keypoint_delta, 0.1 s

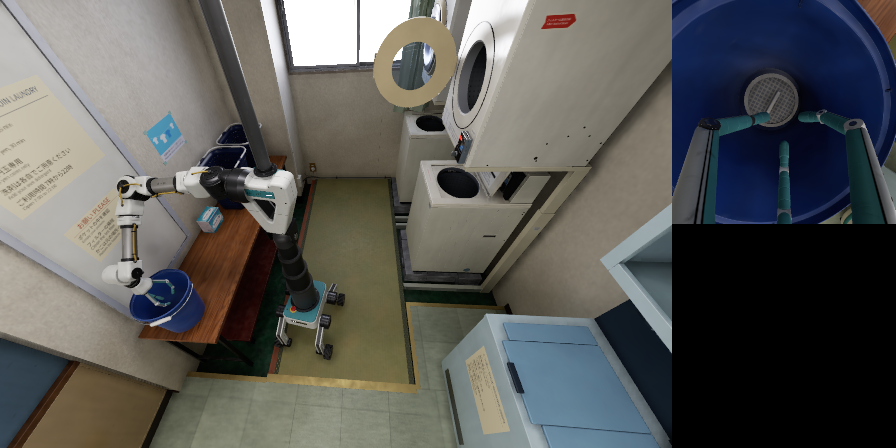R -940 1141 580, 13 99 10, 99 -13 -2, 50, tips 0 -31 200, 27 16 200, -27 16 199. Base. Camera 1950, -4 73 68, 100 6 0

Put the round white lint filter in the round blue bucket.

R500433500497500501506498501t500500500i501501500m500500500 B500500500
